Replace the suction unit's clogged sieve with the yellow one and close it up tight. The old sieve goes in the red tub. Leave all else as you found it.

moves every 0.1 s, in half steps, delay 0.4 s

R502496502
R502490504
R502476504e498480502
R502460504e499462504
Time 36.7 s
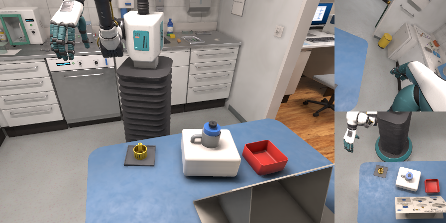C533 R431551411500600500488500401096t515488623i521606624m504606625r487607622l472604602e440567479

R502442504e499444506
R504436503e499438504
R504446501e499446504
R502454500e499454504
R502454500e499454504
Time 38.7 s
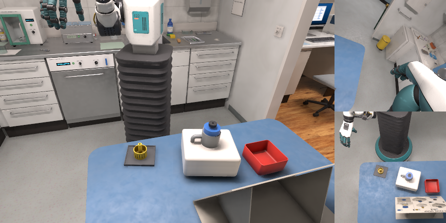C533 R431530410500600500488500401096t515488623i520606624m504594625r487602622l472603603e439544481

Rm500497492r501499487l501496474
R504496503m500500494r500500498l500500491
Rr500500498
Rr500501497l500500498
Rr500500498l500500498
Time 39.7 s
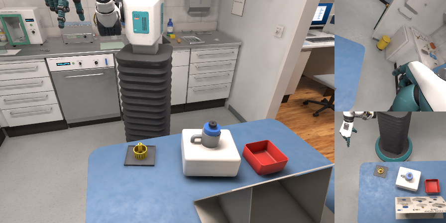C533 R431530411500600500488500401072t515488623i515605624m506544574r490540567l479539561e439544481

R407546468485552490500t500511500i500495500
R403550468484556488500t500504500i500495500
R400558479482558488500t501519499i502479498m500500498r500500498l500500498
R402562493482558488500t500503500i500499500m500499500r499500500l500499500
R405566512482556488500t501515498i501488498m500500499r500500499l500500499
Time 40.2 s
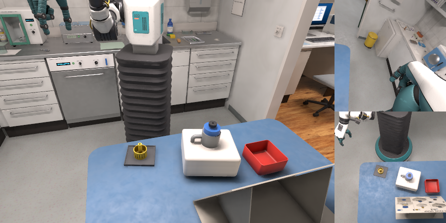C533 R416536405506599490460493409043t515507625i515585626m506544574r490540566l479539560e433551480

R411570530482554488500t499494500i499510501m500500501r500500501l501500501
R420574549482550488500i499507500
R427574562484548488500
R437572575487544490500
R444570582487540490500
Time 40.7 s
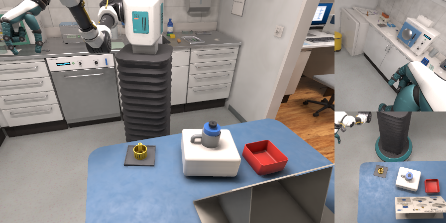C533 R394551402508596474424489436023t516520624i516572625m506544573r490540565l478539559e425563482

R449570587489536491500
R453568591489534491500
R454568593489534491500
R456570592489536491500
R458566584489532491500
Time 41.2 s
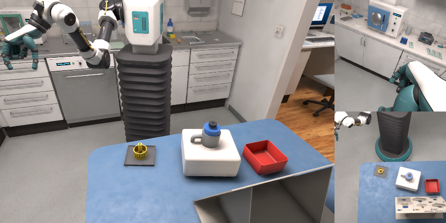C533 R376569418505591459405491470035t515512625i515582625m506544574r490540566l479539560e418586492

R465558573491528491500
R473544556493522493500
R483532541498516496500
R493516521498508498500
R501504508500504500500
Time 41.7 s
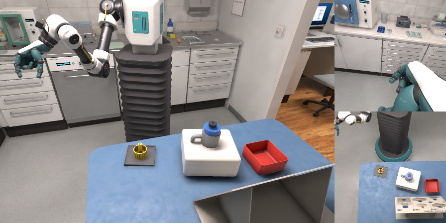C533 R364587440498586449400498500035t515512625i515582625m506544574r490540566l479539560e408608514

hold
hold
hold
hold
hold
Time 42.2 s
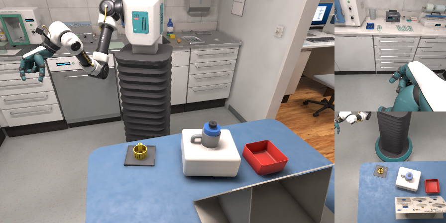C533 R361592446495585447400500508035t515512625i515582625m506544574r490540566l479539560e406611519

R502494502
R504494501
R504494501
hold
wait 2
B500501502
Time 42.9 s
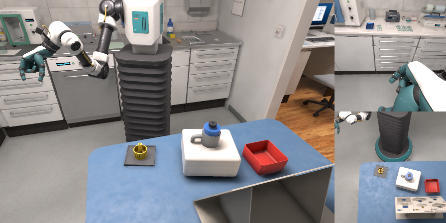C533 R361592446495585448400500508035t515512625i515582625m506544574r490540566l479539560e406611519

B501506510
B502514522
B504523535
R512494498 B504530547
B505537558
B505542566
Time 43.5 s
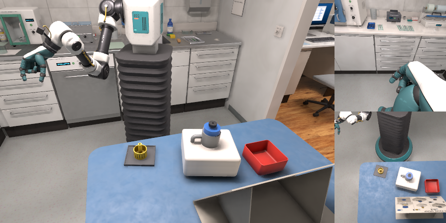C533 R366592443497585447400500505035t515512625i515582625m506544574r490540566l479539560e410611517

B506547575
B505550579
B505551582
B505551581
B505550580
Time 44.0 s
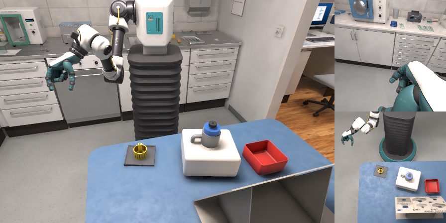C533 R412592420508585448401500484035t515512625i515582625m506544574r490540566l479539560e439611502

B505548576
B505545571
B505539562
B505533553
B504526542
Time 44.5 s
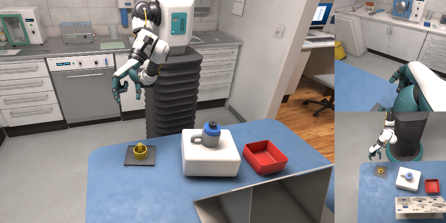C533 R480592406522585452410500457035t515512625i515582625m506544574r490540566l479539560e481611492

B503519531
B501511517
hold
hold
hold
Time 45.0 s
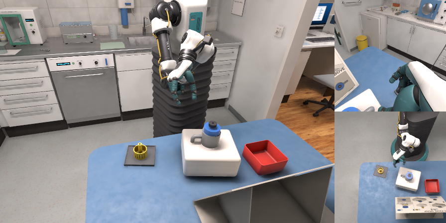C533 R523592407530585457419499442035t515512625i515582625m506544574r490540566l479539560e508611492

hold
hold
hold
hold
hold
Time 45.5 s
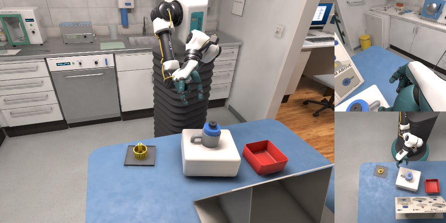C533 R524592407531585457419500441036t515512625i515582625m506544574r490540566l479539560e510611492

hold
R511502494506504503500t500507500i500495500
R526508484513508508500
R549522473520512512500i500495500
R560534466524514515500t500501500i500499500
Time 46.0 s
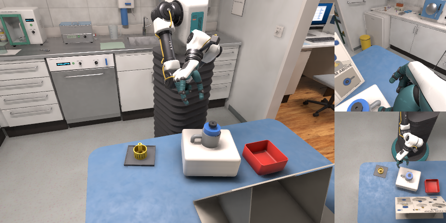C533 R525592408531585457419500441036t515512625i515582625m506544574r490540566l479539560e510611492

R570536465524520515500t501511498i501489499m500500499r500500499l500500499
R569528469522524513500t500501500i500497500m500500501r500500501l500499500
R556520481515522510500t501512498i501488498m500500499r500500499l500500499
R537514489511518507500t499495501i499503501m500500501r500500501l500500501
R518508498
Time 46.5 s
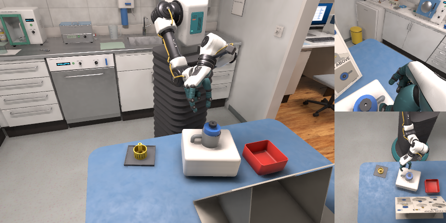C533 R535598401518593469413501450024t515520624i515575625m506544574r490540566l479539559e525602487

Ri499506501
R501498504500500500500t500497500
hold
R500496502
R500498502500506500500
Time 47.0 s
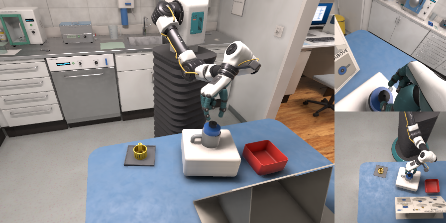C533 R543602398510597476408500461023t515520625i515574626m506544574r490540566l479539560e533594484

R500502502500516500500
R500508502500528500500
R502516502500536500500
R502522502500534500500
R500526502500524500500
R501522504
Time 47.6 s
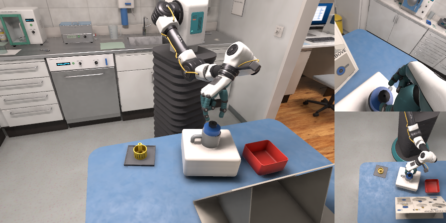C533 R543603398508597476405500468025t515519624i515574626m506544574r490540566l479539560e534593483

hold
R501500504
hold
hold
Rt500512500i500488500
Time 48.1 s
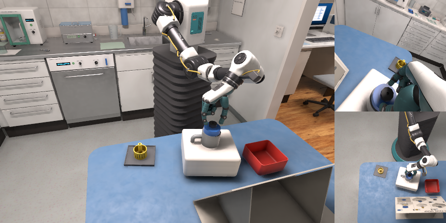C533 R543609397503597475401500487025t515519624i515574626m506544574r490540566l479539560e535590482

Rt501505499i501495499m500500499r500500499l500500499
Rt500504500i500496500m501500500
Rt500504500i500498500m501500500
Rt500503500i499500500
Rt500504500m499500500
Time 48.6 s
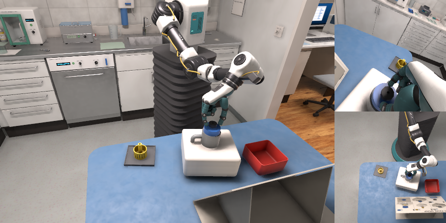C533 R543609398503597475401500487015t515526624i515568626m506543574r490540566l479539560e535590482

Rt500505499i501492498
Rt501511497i502484496m500500497r500500498l501501498
Rt502517495i503479494r500500497
Rm500500497r500500497l501501497
R501496504500492500500t502518494m500500497r500500497
R500496502500478500500m500500497r500500497l500500498
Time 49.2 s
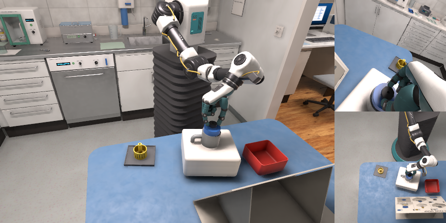C533 R543609398503597475401500487013t515528624i515568625m506543574r490540566l478539559e535590482

R498496502500460500500m500500497r500500497l500500498
R498496502500442500500
R498496500506422503500t501517495m500500497r500501497l500501498
R499496496515406510500
R501494496519394520500
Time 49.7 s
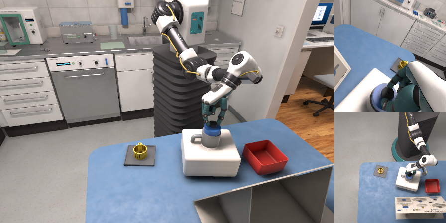C533 R543609398507597476403500474011t516528624i515566625m507544568r490540560l479540555e533594484

R503496496517388526500m500500497r500501498l500501498
R506496497514386528500
R508496499508386531500
R508496503502386532500t500518495m500501499r499501499
R507498505496384533500
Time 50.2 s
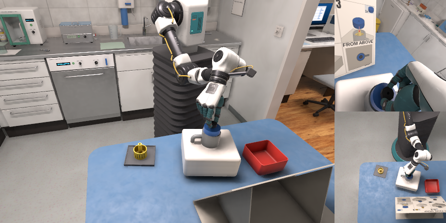C533 R542609397510599492442500418012t516528624i515566625m507544565r490541558l478541553e526601486

R507498507490386530500
R505498509484386528500
R501498510479386525500
R499500510474386519500
R497500510472388514500
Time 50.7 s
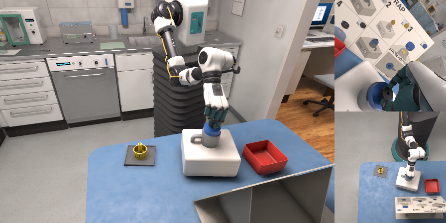C533 R543609397485599493543500410012t516527624i515565625m507545562r490542556l478542551e515604484

R495500511469386508500
R493500507472388504500t499519494i503484495r500501500
R491500505475386497500
R490500501483392496500
R490500497491396495500
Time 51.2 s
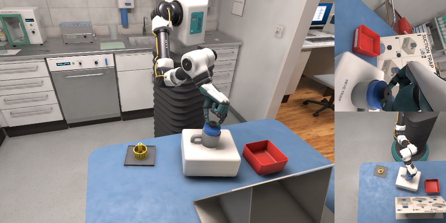C533 R543609398493590458598500483012t516527624i515564625m507545562r490542556l478542551e495605482

R494498497498408498500
R498498498502440498500
R502498500502474500500
hold
hold
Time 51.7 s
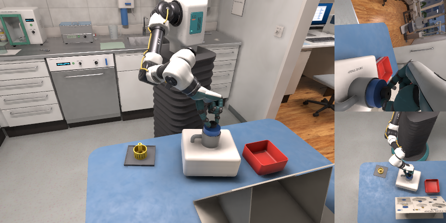C533 R542609398535584458576501565012t516528624i516565625m507545563r490543556l478542551e485592470

R501498504500504502500t499513497i501488497
R501498504500512502500t500504499i501496499
R503500506500544502500t500499500i500501500
R505500505500576502500t500497500i500503500
R507498507506598501500t500496500i500504500
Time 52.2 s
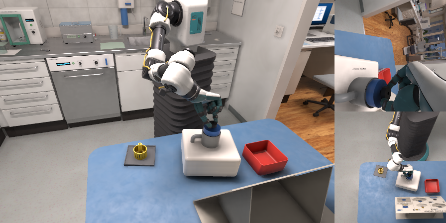C533 R542609398540584463568500573012t516528624i516565625m507545563r490543556l478542551e487590468

R511496505514606502500
R514494500522610501500
R514496496528618500500t500499500i500501500m500499504r500499504l501498502
R509496495531624494500t499499500i499501500m500498507l500499503
R505496493533626488500m500499509r500497504l501498505
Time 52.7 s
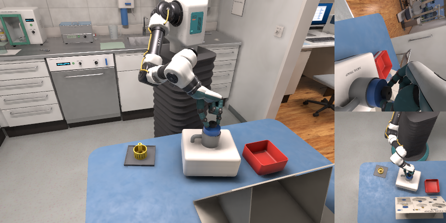C533 R542610398516585451595500531018t516524624i516570625m507545563r490543556l478542551e482598476

R501494494530628480500r500499505l500499504
R497494494525628475500m499501504r500499505
R496496499516626472500t500499500r500500504l500500502
R496498499510628468500m500500502
R496498502504626467500r500500502l501500502
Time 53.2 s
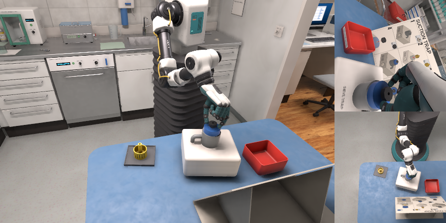C533 R543610397483597482570499428020t515522624i515571625m507543571r490540561l478540556e508605483

R495498505498626466500m500500501r500500501
R495498507490626467500
R495498509482624472500
R499500510479622479500
R503498510484622488500
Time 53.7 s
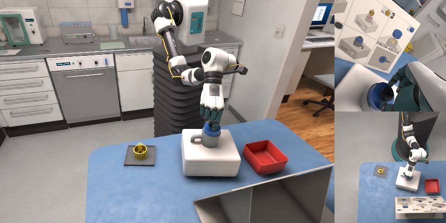C533 R542610397501600499483499402020t515522624i515572625m506543574r490540566l479540558e519603485

R505498507491616495500
R503496506496576501500
R501496504498534502500
hold
hold
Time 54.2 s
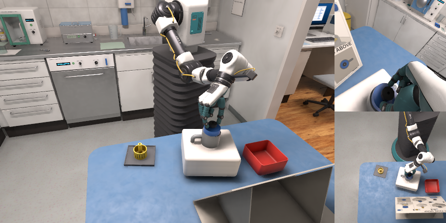C533 R542610397509597477407501464021t515522624i515572625m506543574r490540566l479540559e530598486

hold
Rt500505500i500495500
hold
Ri500495500
Rt500501500i500495500
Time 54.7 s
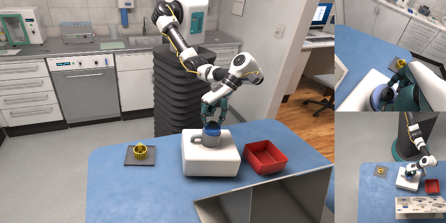C533 R542610397503597474401500487021t515522624i515572625m506543574r490540566l479540559e535591482

Ri500499500
Rt501506499i501494498m500500499r500500499
Rt501512497i502489496m500500497r500500497l500500497
Rt501514496i502487496
R500496502500476500500m500500497r500500497
R498496502504434499500t501513497m500500497r500500497l501501498
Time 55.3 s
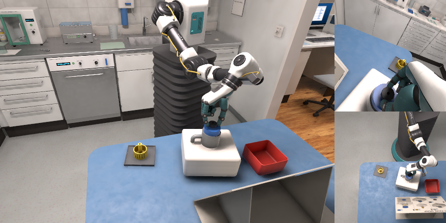C533 R542610397503597474401500487014t515525624i515566626m506543574r490540566l479540559e535591482

R496496501508396503500m500500497l501501498
R498496498516382512500m500500497r500500497l501501498
R501496496519380522500m500500497r500500497l500500498
R506496497520378530500
R506496499514374532500m500500497r500501497l500500498
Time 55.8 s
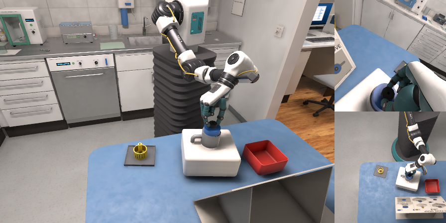C533 R542610397510597478408500461012t515527624i516565625m506543569r490540562l479540555e533595484

R506496503507372535500
R507496505499372536500
R507498507490374536500t499513497m500501498r500501499l500501499
R503498510484372532500
R502498512477372527500
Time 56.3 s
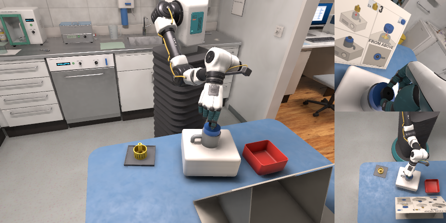C533 R542610397496600500498500400012t516527624i516565625m506544565r490541557l479541552e519603485

R498498512473372522500m500501500r499502499
R494500513468372516500
R491500511467374508500
R489500509472382502500
R489500506477388497500
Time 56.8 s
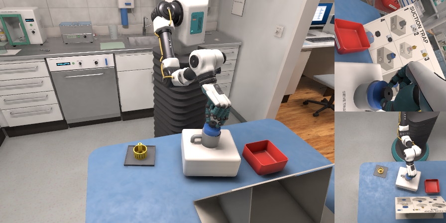C533 R543610398483594471586500449012t516527624i516565625m506545563r490542556l478542551e504606483

R488500502487394496500
R490498497496400497500
R494496497502418498500
R498496498502452498500
R498496502502482500500
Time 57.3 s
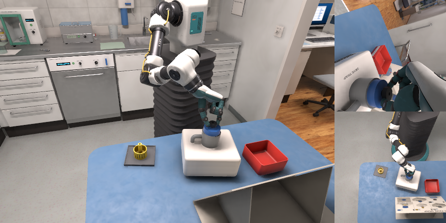C533 R542610398518584450593501536012t516528624i516566625m506545563r490543556l478542551e484601478

hold
hold
R501498504500504500500t499510497i501489497
R501498504500512500500t500504499i500496499
R503498506500542500500t500499500i500501500
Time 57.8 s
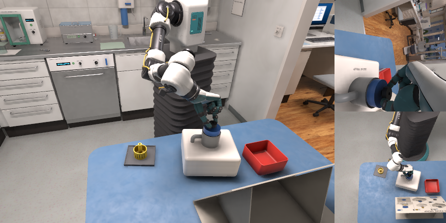C533 R542610398540584463568500574012t516528624i516566625m506545563r490543556l478542551e487590468

R507498507500576502500t501497500i501503500
R509496507504596501500t501495500i501504500
R513494504512604502500i500503500
R514492500522608501500t500498500
R514494498530618498500
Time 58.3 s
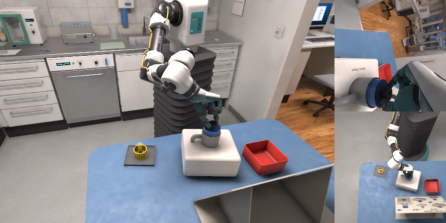C533 R542610398528584454585501553015t515527624i516568625m506545563r490543556l478542551e482595473

R509494495533624494500t500499500m500499505r500498504l501498502
R507496493533626488500t499499500m500500506r500499503l501498505
R503494494530628480500m500500506r500498507l500499504
R499494496523626475500m500500506r500500504l500499503
R496496497516624472500m500499505r500500504
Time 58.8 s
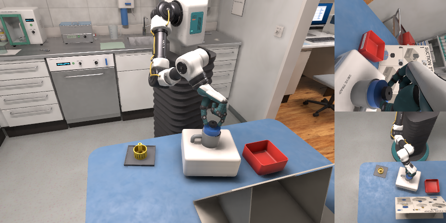C533 R543610398488593465593499464020t516523624i516571625m506545564r490542557l478541551e499606482

R496496499510626468500m500499504r500500502l500500502
R496498501504626467500i499501500r500500502l501500502
R497498504498626466500r500500502
R497498506490624467500l500500502
R497498510482624472500r500499501l500500502
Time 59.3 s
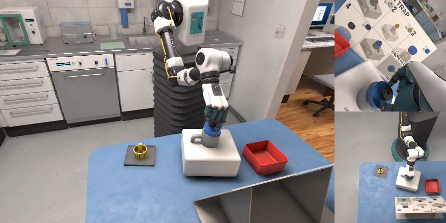C533 R542610397493600498514499401020t515522624i516571625m506544573r490541564l478539557e517603485

R499498510479622479500
R503498510484620488500
R505498507491612495500
R503496506496574499500
R501496504498532500500
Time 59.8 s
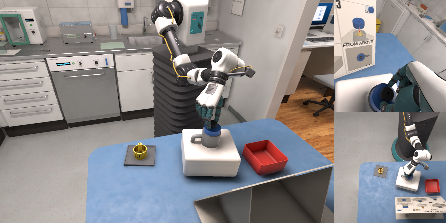C533 R542610397513598483421500439021t515522624i515572625m506544574r490540566l478539560e528600487

hold
hold
R501496504500500500500
hold
hold
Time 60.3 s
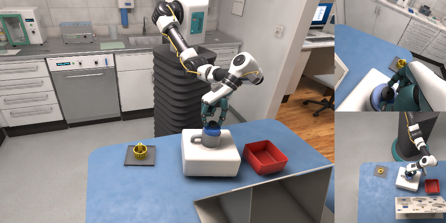C533 R542610397503597474401500487021t515522624i515572625m506544574r490540566l478539560e535591482

Rt500504500i501490500
hold
Rt500504500i500495500
Rt500504500i500501500
Rt500503500i500495499
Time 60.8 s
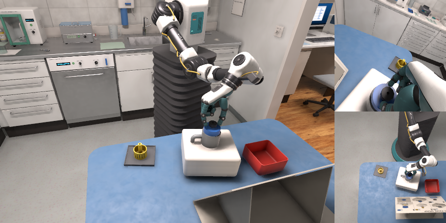C533 R542610398503597474401500487019t515523624i515570625m506544574r490540566l478539560e535591482

Rt500508498i501489497m500500498r500500498l501500498
Rt500508498i501487497m500500497r500500497
Rt500508498m500500497l501500497
R500496502502476500500t500510498i502488497m500500497r500500497l501500497
R498496500504432499500m500500497r500500497
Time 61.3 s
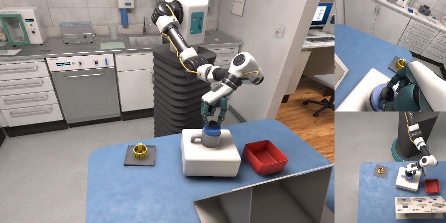C533 R542610398503597474401500487013t515526624i515566625m506544573r490540565l479539559e535591482

R498496500508396503500t500511497i502487496m500500497l500500498
R500496498516380512500t501512497i502486496m500500497r500500497l500500498
R504496498519380522500t501514496i502484495m500500497l500500498
R506496497518376530500m500500497r500501497l500501498
R506496499512374533500m500500497l500501498
R508496503507372535500m500500497r500501498
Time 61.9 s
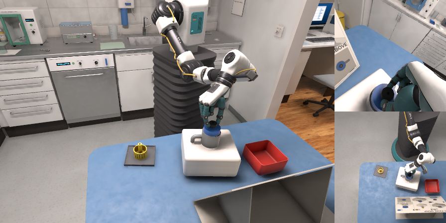C533 R542610397513598482418501443013t515526624i515565625m507544568r490540561l479539555e528600486

R507496507499372536500
R505498509490372536500m500501499r500501499l500501499
R504498512484372532500
R502498512477374527500
R498498512473372524500t500513497r499502499
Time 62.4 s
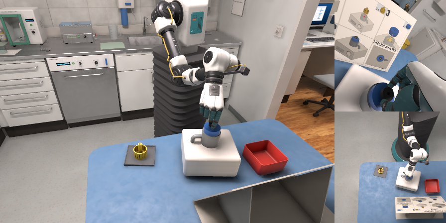C533 R543610397496600500496500400013t516526624i515565625m507544564r490541557l478540552e519603485

R494500513468372516500
R491500511467374508500
R489500509470380502500
R487500506477388497500
R488498502487394496500
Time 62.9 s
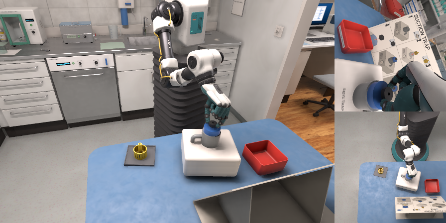C533 R543610397483594471586500449013t516527624i515565625m507545563r490542556l478541551e504606483

R488498498496398497500
R492496497500418498500
R496496499502452500500
R498496500502484500500
hold
